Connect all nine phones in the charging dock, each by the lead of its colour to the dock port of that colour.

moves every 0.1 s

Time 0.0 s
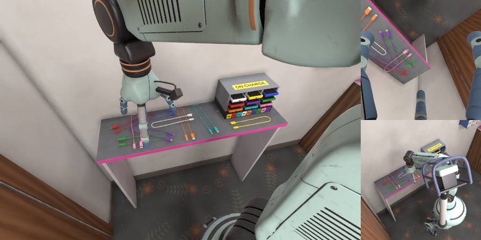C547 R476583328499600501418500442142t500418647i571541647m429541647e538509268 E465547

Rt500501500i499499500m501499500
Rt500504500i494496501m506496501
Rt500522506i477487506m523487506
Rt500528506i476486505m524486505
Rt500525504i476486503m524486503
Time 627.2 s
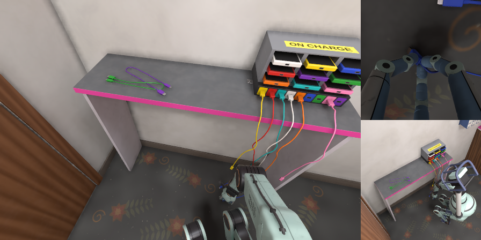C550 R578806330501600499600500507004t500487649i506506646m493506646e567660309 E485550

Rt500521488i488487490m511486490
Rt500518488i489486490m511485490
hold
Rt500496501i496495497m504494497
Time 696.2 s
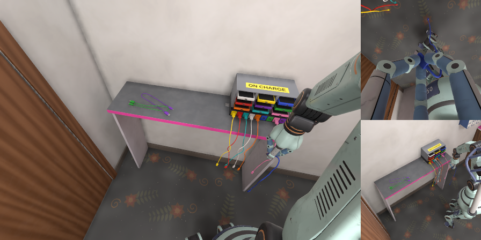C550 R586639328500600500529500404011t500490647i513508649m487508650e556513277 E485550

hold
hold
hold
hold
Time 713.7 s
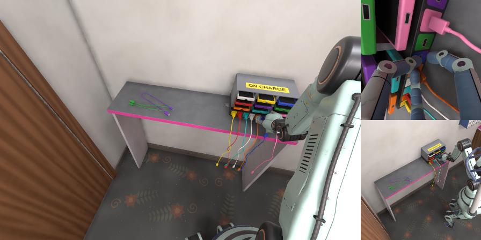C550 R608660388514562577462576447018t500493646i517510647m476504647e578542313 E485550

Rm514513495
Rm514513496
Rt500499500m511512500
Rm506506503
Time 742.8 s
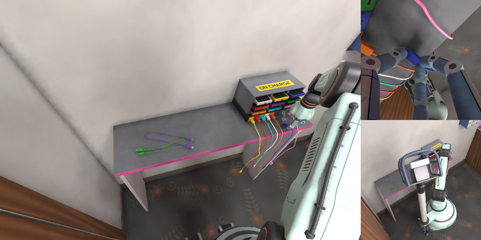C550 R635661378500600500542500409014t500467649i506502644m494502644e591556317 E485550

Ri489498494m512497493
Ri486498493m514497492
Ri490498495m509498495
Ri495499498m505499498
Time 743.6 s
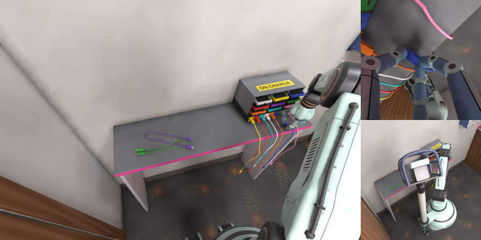C550 R635661378500600500542500409014t500467649i505502644m494502645e591556317 E485550

Ri488498493m513497492
Rm509498495
Ri494499497m506499497
Ri496499498m504499498
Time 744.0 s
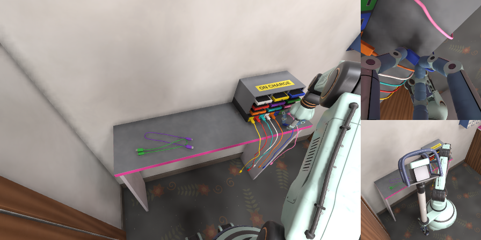C550 R635661378500600500542500409014t500467649i505502644m494502644e591556317 E485550

Ri497500498
Ri494499497m506499497
Rt500506498i491499496m509498496
Rt500510495i488498494m512498494
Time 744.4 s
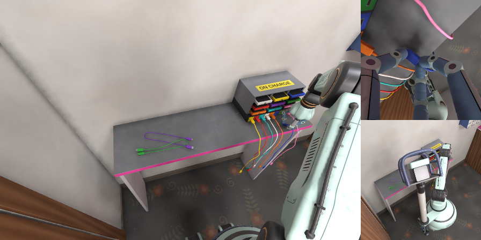C550 R635661378500600500542500409012t500470648i505502644m494502645e591556317 E485550

Rt500510495i486498493m515497492
Rt500508494i490498495m509498495
Rt500507495i495498497m505498497
Rt500506497i496498498m504498498
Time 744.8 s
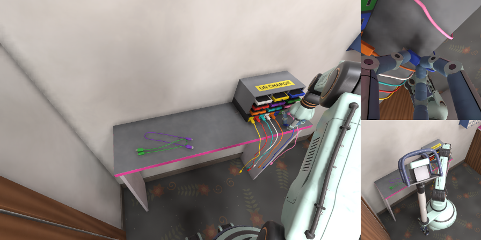C550 R635661378500600500542500409011t500473644i505504645m494504645e591556317 E485550

Rt500505499i494496496m506496496
Rt500504501i491494493m509494493
Rt500503503i489493492m512492491
Rt500502503i487493490m514493490
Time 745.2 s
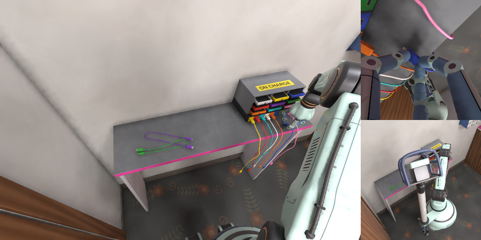C550 R635661378500600500542500409010t500473648i505500643m494501644e591556317 E485550

Rt500502502i485494490m513495492
Rt500501500i492499496m507500497
Rt500499498i495501499m504501499
Rt500498496i496502499m504501499
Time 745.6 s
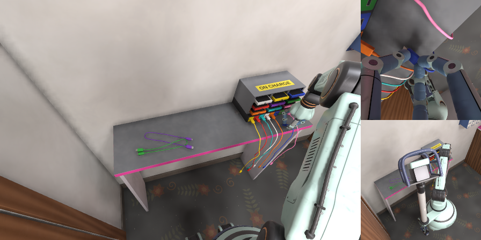C550 R635661378500600500542500409010t500473647i505500644m494501644e591556317 E485550

R499497501t500495496m505501499
R499493502t500498498i493502497m508501497
R499494502t500500501i490501496m511501495
Rt500502502i487501494m513500493
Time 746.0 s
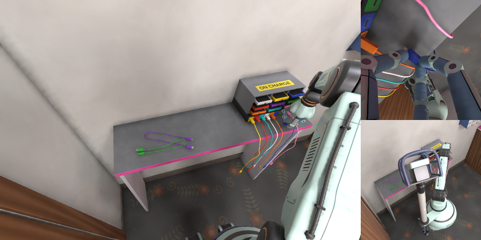C550 R635659378500600500542500409012t500470645i506502644m495503645e590555317 E485550

Ri493500497m507499496
Ri495499498m504498498
Ri496499498m504498498
Ri496499498m504498497
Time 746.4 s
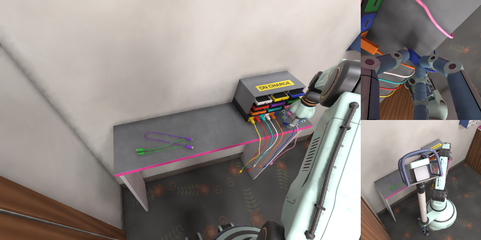C550 R635659378500600500542500409011t500471646i506502645m494502645e590555317 E485550

Ri493498496m507497495
Ri490497494m510497493
Ri488497493m513496492
Ri493499496m509499495
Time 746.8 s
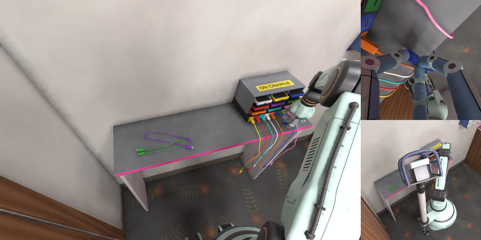C550 R635659378500600500542500409010t500471646i505501643m494501644e590555317 E485550

Ri496500498m505500498
Rt500511500i497501499m504500499
hold
Rt500510500i494501498m507500497
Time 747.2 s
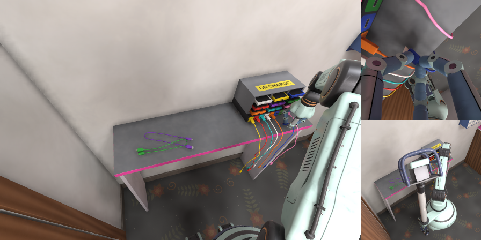C550 R635659378500600500542500409006t500480647i506502644m494502645e590555317 E485550

Rt500511499i490500496m510499495
Rt500512498i488498494m512497493
Rt500511497i486496493m515495491
Rt500508496i493496496m508495495
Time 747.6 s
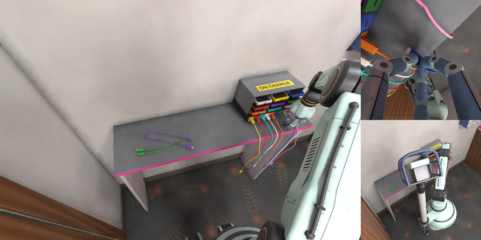C550 R635659378500600500542500409003t500487647i505505645m495505645e590555317 E485550

Rt500504496i495496497m505496497
Rt500499496i496496497m504496497
Rt500495497i494494495m507493495
Rt500492499i491492492m509491492
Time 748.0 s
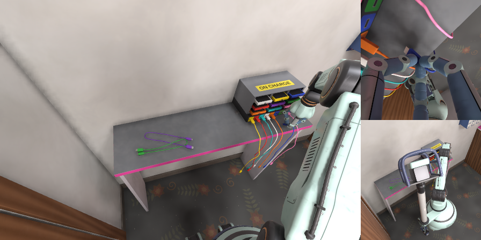C550 R635659378500600500542500409003t500484643i506501644m495502645e590555317 E485550

Rt500492502i489492491m511491491
Rt500495504i486494490m513494490
Rt500502504i484498490m516497490
Rt500508503i482501490m512500494
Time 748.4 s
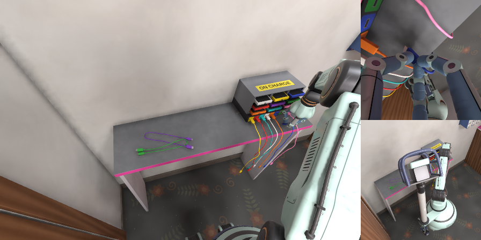C550 R635659378500600500542500409005t500480647i505500643m495500644e590555317 E485550

Rt500505500i496503499m504503499
Rt500505498i494502498
Rt500504497i492499497m504499498
Rt500503497i490497495m507496496
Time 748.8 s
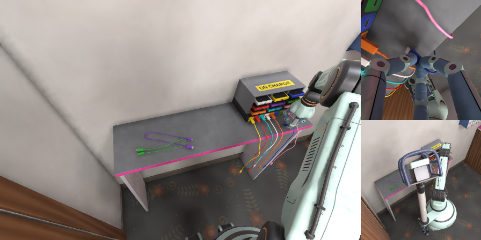C550 R635659378500600500542500409003t500485646i505504645m494504645e590555317 E485550

Rt500501498i488495493m510494494
Rt500499499i486493491m513493492
hold
Rt500499502i498500498m504500498
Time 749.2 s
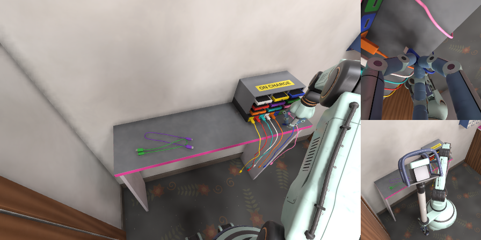C550 R635659378500600500542500409003t500483645i504501644m494501644e590555317 E485550

Rt500500503
Rt500501503m504500498
Rt500501503i495499497m507499496
Ri492497495m510497494
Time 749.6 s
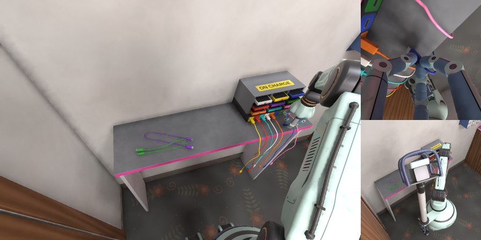C550 R635659378500600500542500409003t500485648i506504645m494504645e590555317 E485550

Rt500498500i489494493m513494492
Rt500497497i487492491m514493490
Rt500493498m514492490
Rt500495497i489495493m515494490
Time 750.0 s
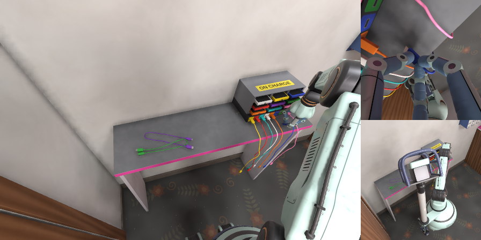C550 R635659378500600500542500409006t500478647i506500644m495500644e590555317 E485550

Rt500500496i494499497m508499496
Rt500507496i496501498m504501498
Rt500511498i496502499m503502499
Rt500505502i494502498m506502498
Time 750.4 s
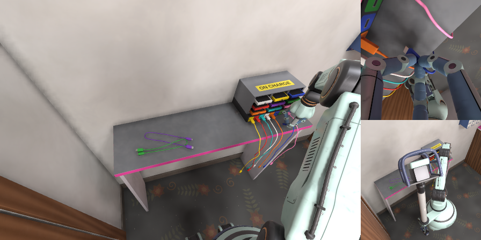C550 R635659378500600500542500409002t500485643i506502644m494502644e590555317 E485550

Rt500503504i491502497m509502496
Rt500502504i488500495m512500494
Rt500499504i486498492m514498491
R500500501502501501500t500495504i489496494m512496493
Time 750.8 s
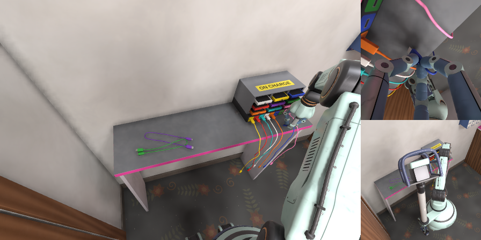C550 R635659378500600501542501409003t500486648i505505645m494505645e590555317 E485550

R500499501508502503500t500491502i494496496m506496496
R500498501511503504500t500490499i496496497m505496497
R500498501507502502500t500491498i497497498m505497497
R500500500502501501500t500492497i494497496m508496495
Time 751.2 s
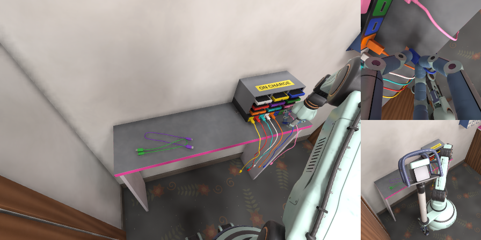C550 R635659380496599512539512409009t500475648i506502645m494502645e591552314 E485550

Rt500504498i491497494m511496493
R500500500t500508499i488497492m513496491
R500500501503501501500t500508500i487498492m515498490
R499500502509502503500t500506500i493500497m509500496
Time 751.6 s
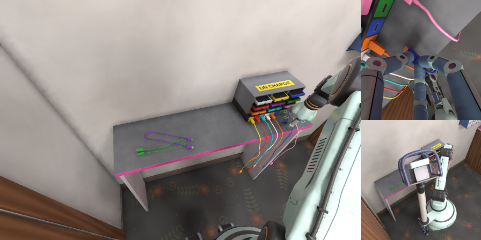C550 R635659380495599515538516409005t500479647i506501644m495501644e591552314 E485550

R498501503514504505500t500510499i495500498m505500498
R499501503511504504500t500512498i496500499m504500499
Rt500512497i494498497m506498497
Rt500509496i491496495m509495495
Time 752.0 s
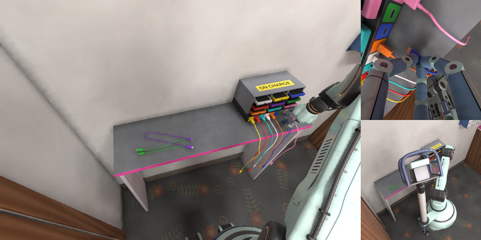C550 R634659381491596527533529410003t500487647i506505645m495505645e593550311 E485550

Rt500505495i488492492m511492491
R500500500t500499496i487490490m513490490
R499501501504501501500t500495497i487490490m513490490
R499502503509503503500t500495498i486491490m513491490
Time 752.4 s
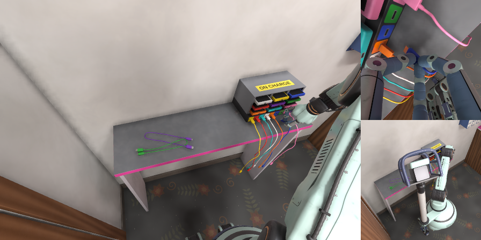C550 R634660382490594532532533411004t500481644i505499644m495500644e593549311 E485550

R498503504513504505500
R498504506516504506500
R498506507516505505500t500506504i497503500m504504500
R498507506514505505500t500506504
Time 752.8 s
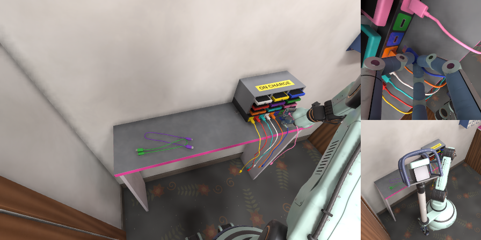C550 R633661385486584552523554419004t500482646i505500645m494500645e595549309 E485550

R498505505509503503500i497503499m504503499
R499502503504501501500i493501496m507500496
Ri491499494m509498494
R500500500i490497493m510497493
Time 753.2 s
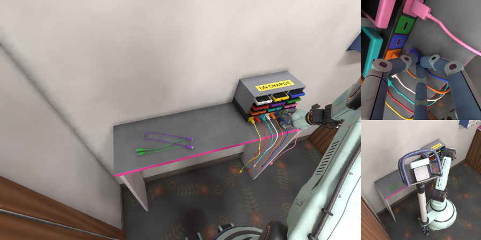C550 R632662386485581557520559422003t500485647i506504645m494504645e597550309 E485550

R500500500i488495491m512495491
Ri485493490m514493490
Rm514492490
hold
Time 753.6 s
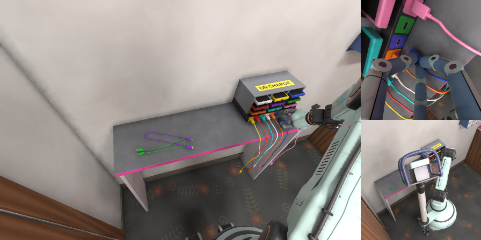C550 R632662386485581557520559422003t500485647i505503644m494503644e597551309 E485550

hold
hold
hold
hold
hold
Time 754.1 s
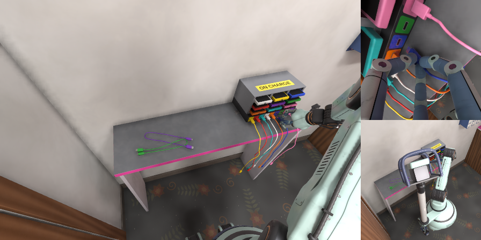C550 R632662386485581557520559422003t500484648i505503644m494503644e597551309 E485550

hold
hold
hold
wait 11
R500501501506500501500
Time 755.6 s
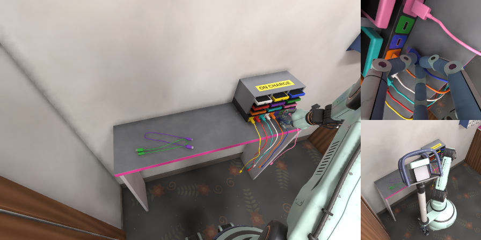C550 R632662386485581557520559422003t500484648i505503644m494503644e597551309 E485550

R500502501512499503500
R501503501514499503500
R501502502513500503500
R500501502508500502500
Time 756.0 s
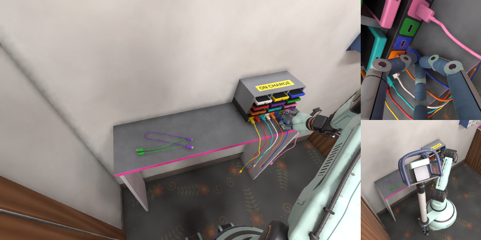C550 R632663387482568571518573434003t500484648i505503644m494503644e601554308 E485550

R499501502
R499501502501500500500
R500500501
hold
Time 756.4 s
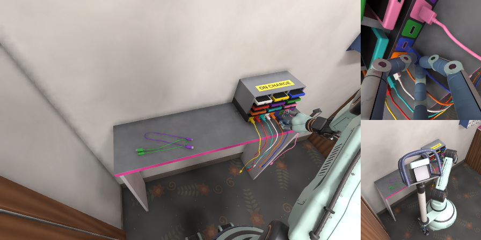C550 R632663388481566573518575437003t500484648i505503644m494503644e601554308 E485550

hold
R500500501500499499500
R499500502501499498500
R499500504
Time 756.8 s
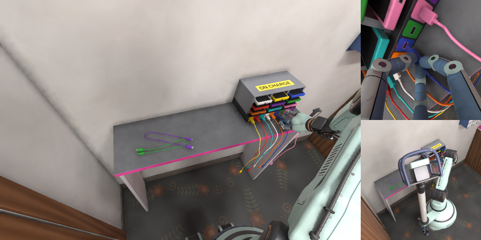C550 R632663388482566573520575437003t500484648i505503644m494503644e601554309 E485550

R499500505
R499500504
R499500503
R499500503
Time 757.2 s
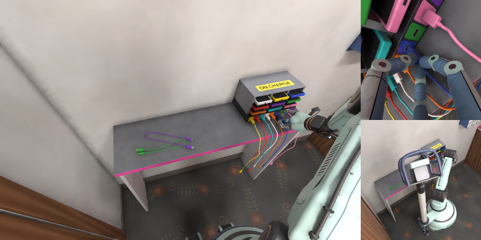C550 R632663390482566573520575437003t500484648i505503644m494503644e601555309 E485550

R499500503
R499500504
R499500504
hold
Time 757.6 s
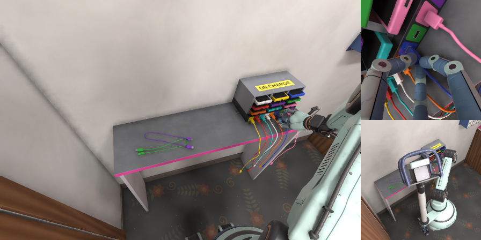C550 R632663391482566573520575437003t500484648i505503644m494503644e601555310 E485550

R499500503i497498498
hold
hold
Ri494496497
